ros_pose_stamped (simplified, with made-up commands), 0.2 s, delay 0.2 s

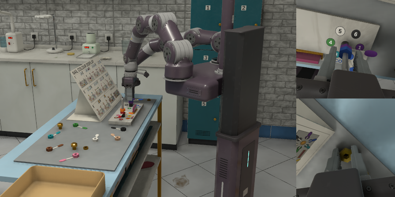R 649 -103 25, 18 -2 -98, -12 -99 0, 23. L 502 31 84, 1 1 -100, 50 -86 0, 36. Base. Camera -841 1406 698, 63 -71 -31, -75 -66 -1
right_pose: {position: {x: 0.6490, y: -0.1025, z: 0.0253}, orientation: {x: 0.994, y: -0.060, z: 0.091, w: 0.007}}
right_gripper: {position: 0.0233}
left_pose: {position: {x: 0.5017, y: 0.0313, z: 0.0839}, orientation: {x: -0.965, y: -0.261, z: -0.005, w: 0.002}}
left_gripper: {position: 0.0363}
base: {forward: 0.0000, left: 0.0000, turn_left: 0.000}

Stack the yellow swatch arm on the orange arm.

right_pose: {position: {x: 0.6470, y: -0.1009, z: 0.0364}, orientation: {x: 0.994, y: -0.058, z: 0.091, w: 0.007}}
right_gripper: {position: 0.0174}
left_pose: {position: {x: 0.4815, y: 0.0273, z: 0.1541}, orientation: {x: -0.974, y: -0.225, z: -0.007, w: 0.002}}
left_gripper: {position: 0.0463}
